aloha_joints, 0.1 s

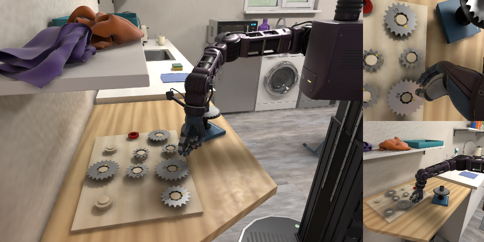R joints 87 -5 -105 70 -90 63 10, 508 186 934, 31 69 -66, -27 -60 -75, 14, tips 13 26 105, 20 53 105, 5 52 105, -8 34 55, -18 33 50. Torso joints 704. Base. Camera 446 801 1335, 9 -89 -44, -99 -10 0
[1.521, -0.088, -1.840, 1.220, -1.565, 1.102, 0.177, 0.17, 0.013, 0.026, 0.105, 0.020, 0.053, 0.105, 0.005, 0.052, 0.105, -0.008, 0.034, 0.055, -0.018, 0.033, 0.050, 0.704, 0.000, 0.000, 0.000]

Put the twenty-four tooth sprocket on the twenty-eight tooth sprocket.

[1.493, -0.091, -1.831, 1.206, -1.591, 1.104, 0.172, 0.17, 0.013, 0.026, 0.105, 0.020, 0.053, 0.105, 0.005, 0.053, 0.105, -0.008, 0.034, 0.055, -0.018, 0.033, 0.050, 0.706, 0.000, 0.000, 0.000]
